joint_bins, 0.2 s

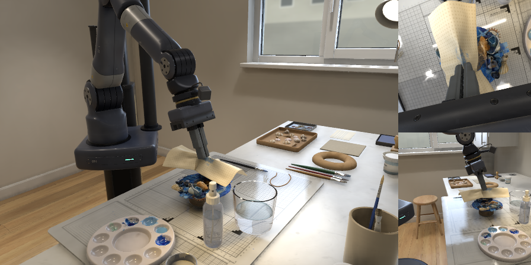R joints -36 32 89 4 40 -9, 475 308 880, 24 23 -94, 67 -74 0, 2. Torso joints 412. Camera 1141 231 1141, -95 10 -30, 11 99 -2

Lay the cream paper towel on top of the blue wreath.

133 136 131 132 118 120 1 128
